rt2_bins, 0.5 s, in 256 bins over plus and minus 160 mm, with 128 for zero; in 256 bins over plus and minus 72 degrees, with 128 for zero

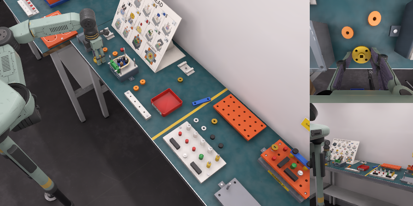R 704 80 19, 0 0 -100, -31 -95 0, 50. Base. Camera 44 -779 1144, 44 34 -83, 58 -81 -3

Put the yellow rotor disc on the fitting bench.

0 128 128 128 128 128 128 119 128 128 128
